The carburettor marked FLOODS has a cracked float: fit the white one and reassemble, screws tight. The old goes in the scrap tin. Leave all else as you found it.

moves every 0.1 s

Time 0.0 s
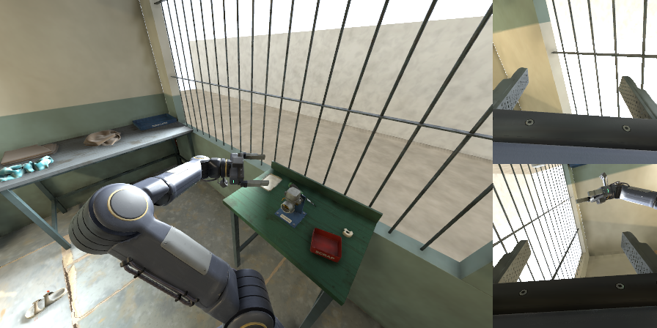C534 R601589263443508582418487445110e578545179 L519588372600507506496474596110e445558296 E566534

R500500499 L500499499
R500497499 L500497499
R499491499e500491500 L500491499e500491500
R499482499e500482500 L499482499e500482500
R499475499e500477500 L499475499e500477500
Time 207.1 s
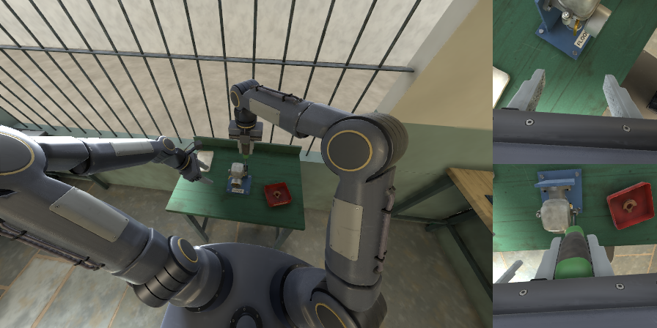C552 R501619358500600500598500479029e546546295 L462645348547587518535500406070e416543282 E509552

R501502498500563500500
R501502498500563500500
R501501498500560500500
R501497498500539500500
R501492498500513500500
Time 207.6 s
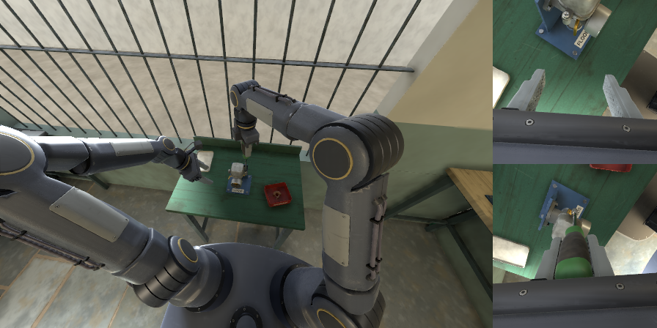C552 R501619358500600500537500407029e540545291 L462645348547587518535500406070e416543282 E509552

R501491499500479500500
R500495499500454500500
R501499499500440500500
R501499499500439501500
R501499499500439501500
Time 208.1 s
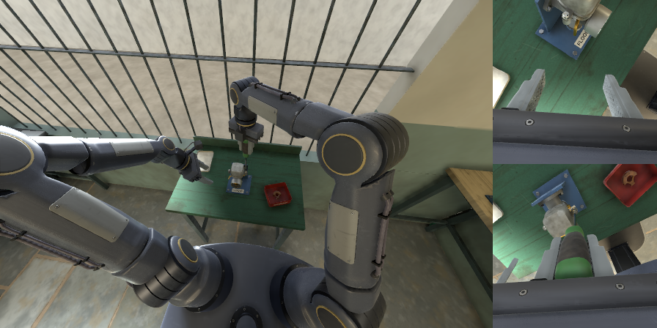C552 R501617358500600500590500457029e544545294 L462645348547587518535500406070e416543282 E509552

R501499499500439500500e514505511
R500499499500437500500
R500499499500438500500
R500500499501438500500
R501499498501438500500
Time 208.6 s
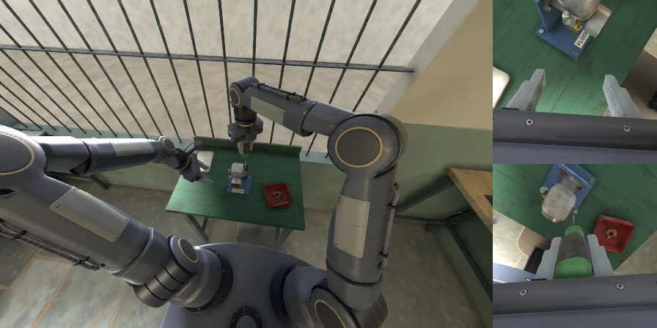C552 R500618358500600500580500560029e551548298 L462646348547587518535500406070e416543282 E509552

R501499498500439500500
R501499498500439500500
R500499499500438500500
R500499498500438500500
R501500498500438500500
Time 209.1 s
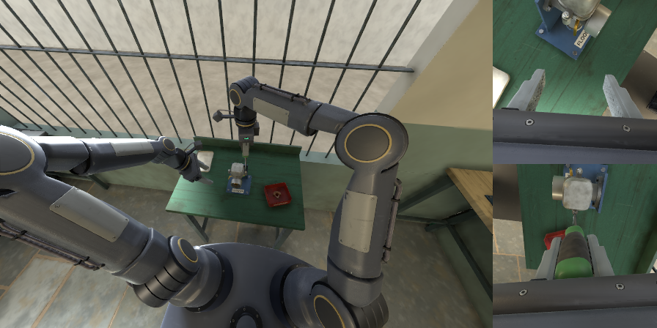C552 R500617358500600500483500599029e555551302 L461646348547587518535500406070e416543282 E509552

R501500499501438500500
R501499499501437501500
R501499498500437500500
R501499498500437500500
R501499499500438500500e509512511
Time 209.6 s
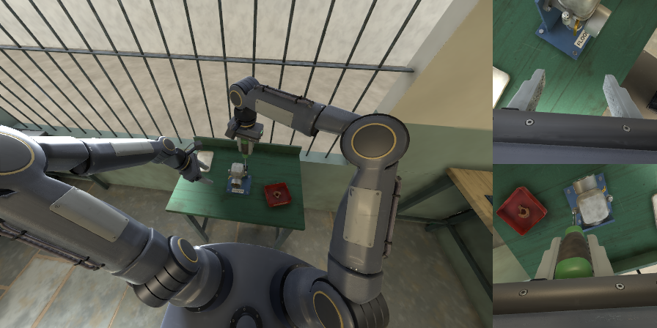C552 R500618358500600500404500529029e560555306 L461646348547587518535500406070e416543282 E509552

R502499499500439500500
R502499499500442500500
R501499498500462500500
R501499498500484500500
hold
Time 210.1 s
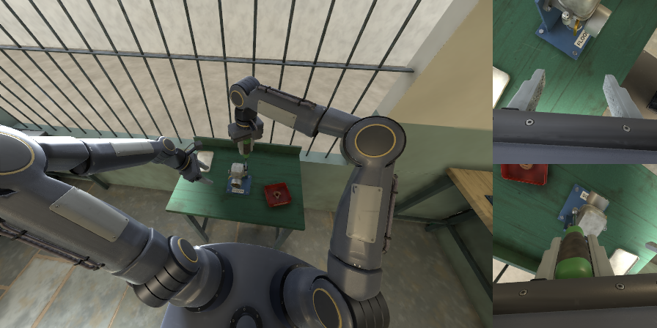C552 R501618358500600500411500455029e563559310 L461646348547587518535500406070e415543282 E509552

hold
R500504499
R500508499500504501500
R501507499500524500500
R501502499500547500500
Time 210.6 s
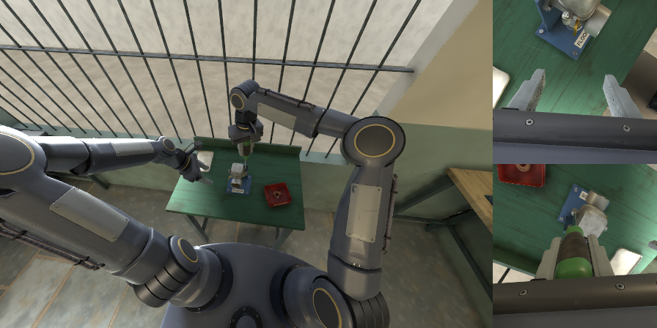C552 R500620358500600500406500466029e563559310 L461646348547587518535500406070e415543282 E509552

R500501499500559500500
R501501499500562500500
R501501499500562500500
R501501499500562500500
R501501499500561500500
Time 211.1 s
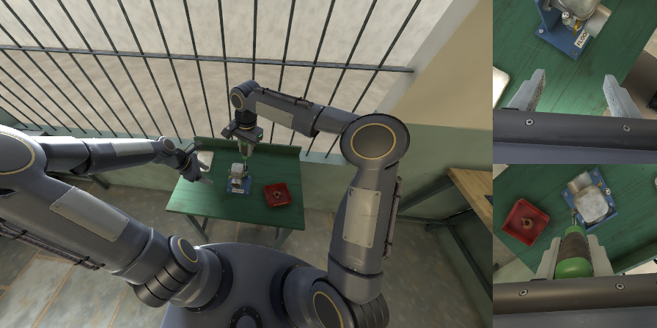C552 R500620358499600500425499566029e559554305 L461646348547587518535500406070e415543282 E509552

R501501499500563500500e491495495
R501501499499563500500
R501501499499563500500
R501501499499562500500
R501501498500561500500
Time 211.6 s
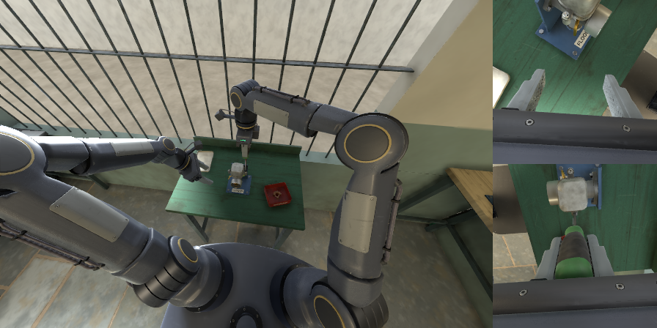C552 R500620358499600500525500597029e554550301 L461645348547587518535500406070e416543282 E509552

R501501498499563500500
R501502498499563500500
R501502499499563500500
R501502498499562500500
R501502498499562500500
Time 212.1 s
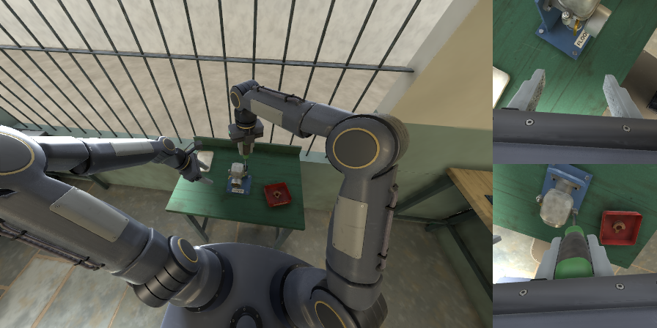C552 R501620358500600500598500522029e548547297 L461646348547587518535500406070e416543282 E509552

R501502498500563500500
R500502498500563500500
R501502498500563500500
R501502498499563501500
R501501498500558501500
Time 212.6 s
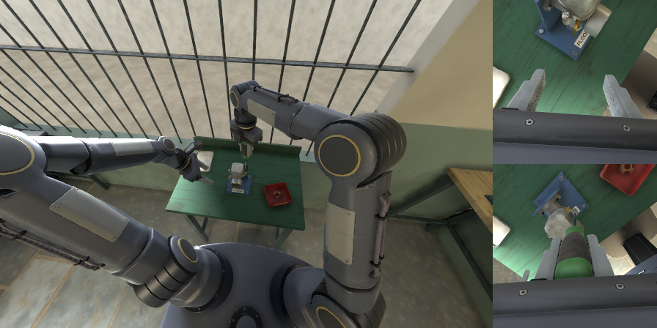C552 R501620358500600500564500423029e542545293 L462646348547587518535500406070e416543282 E509552

R500496498500538500500
R500492498500512500500
R500492499500479500500
R501495499500453500500
R501499499500441500500
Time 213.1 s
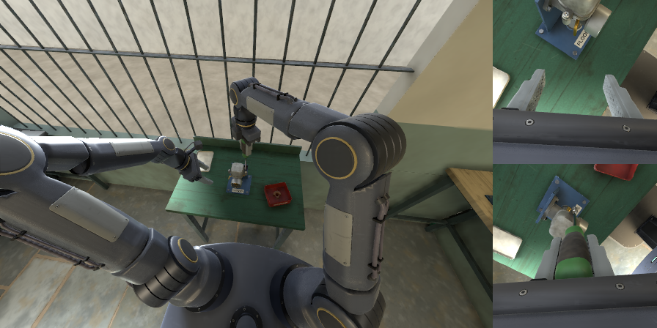C552 R500618358500600500562500422029e541545292 L462645348547587518535500406070e416543282 E509552

R501499499500438500500
R501499499500438500500
R501499499500437500500
R501499499500439500500
R500499499500438500500
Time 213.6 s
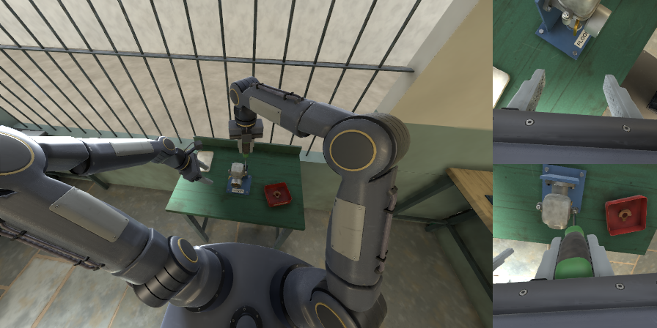C552 R500618358500600500598500519029e548547296 L462645348547587518535500406070e416543282 E509552

R500499499500437500500
R501500499500438500500
R501499498500439500500
R501499498500438501500e513508510
R500499498500438501500
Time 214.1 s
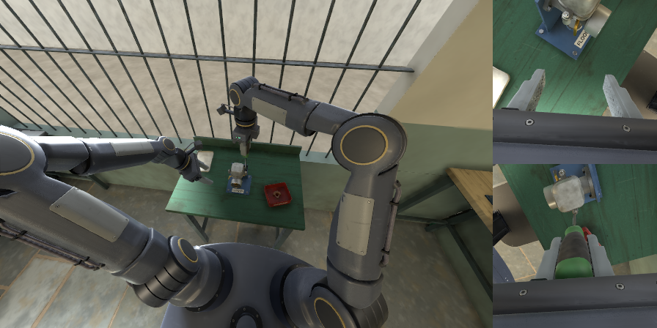C552 R500617358500600500526500596029e553550301 L462645348547587518535500406070e416543282 E509552

R501500499500439500500
R500499498501439500500
R501499498501437500500
R501499498500437500500
R501499499500437500500
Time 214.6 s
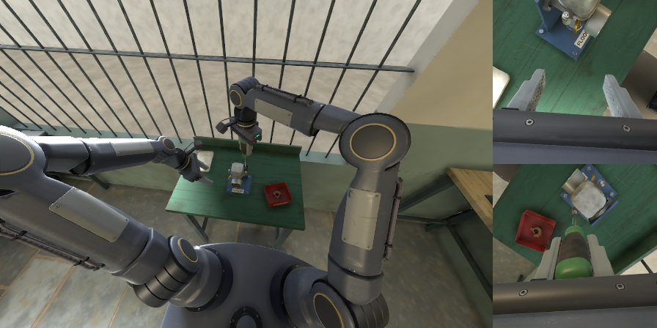C552 R500618358500600500427500568029e558554305 L461645348547587518535500406070e416543282 E509552

R501499499500437500500
R501499499500438500500
R501499498500439500500
R501499499500441501500e509511510
R501500499500463501500
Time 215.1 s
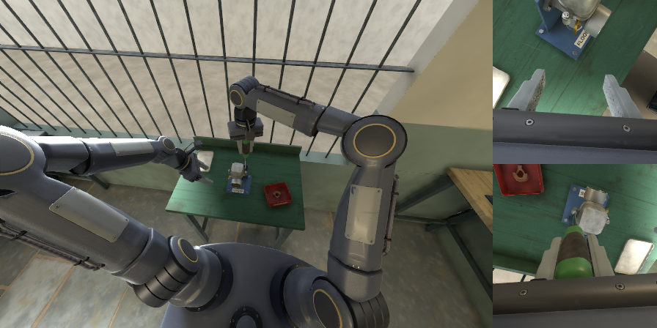C552 R500618358500600500406500467029e562558309 L462645348547587518535500406070e416543282 E509552

R501500499500485500500
hold
hold
R501504498
R501508498500504500500
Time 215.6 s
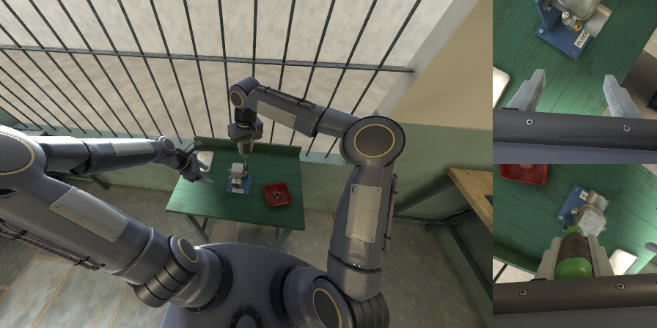C552 R500618358500600500411500455029e562559310 L461646348547587518535500406070e416543282 E509552

R501507499500524500500
R501502499500546500500
R501501499500559500500
R501501499500563500500
R501501499500562500500
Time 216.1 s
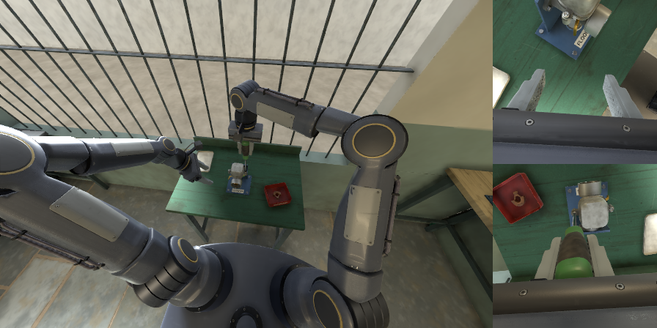C552 R500620358500600500404500527029e560556307 L461646348547587518535500406070e415543282 E509552

R501501499500564500500
R501501499500563499500
R501501499500564499500e491495494
R501501499500563500500
R502501499499562500500
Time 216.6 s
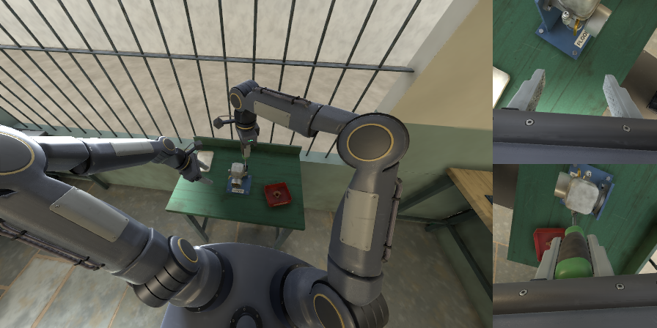C552 R500620358500600501482499598029e556552303 L462646348547587518535500406070e416543282 E509552

R502501499499562500500
R501501499499564500500
R501501498500562500500
R501501498499562500500
R501501498499563500500
